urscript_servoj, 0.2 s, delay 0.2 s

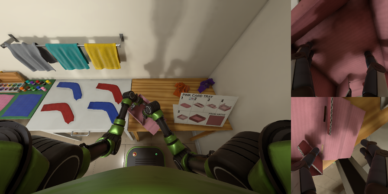R joints -29 -4 109 12 -88 147, 383 -53 62, -14 -29 -95, -41 -85 32, 105, tips 0 -62 146, 12 61 147, -12 61 147. L joints -12 9 85 37 -79 110, 525 62 16, 1 1 -100, 18 -98 -1, 126, tips 0 75 145, 12 -74 147, -12 -74 147. Torso joints 657. Base. Head 0 57. Camera 99 0 870, 54 0 -84, 0 -100 0
servoj([-0.5125, -0.0734, 1.9102, 0.2110, -1.5279, 2.5588]) # right
rq_move(42) # right
set_thumb([0.000, -0.062, 0.146]) # right
set_index([0.012, 0.061, 0.147]) # right
set_middle([-0.012, 0.061, 0.147]) # right
servoj([-0.2081, 0.1606, 1.4748, 0.6418, -1.3745, 1.9115]) # left
rq_move(0) # left
set_thumb([0.000, 0.075, 0.145]) # left
set_index([0.012, -0.074, 0.147]) # left
set_middle([-0.012, -0.074, 0.147]) # left
set_torso([0.657])
set_base([0.000, 0.000, 0.0000])
set_head([-0.0008, 1.0017])

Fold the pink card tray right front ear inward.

servoj([-0.6063, -0.0116, 1.8435, 0.1765, -1.5030, 2.6636]) # right
rq_move(40) # right
servoj([-0.2140, 0.1640, 1.4489, 0.6265, -1.3613, 1.9127]) # left
rq_move(18) # left
set_thumb([0.000, 0.069, 0.148]) # left
set_index([0.012, -0.069, 0.148]) # left
set_middle([-0.012, -0.068, 0.148]) # left
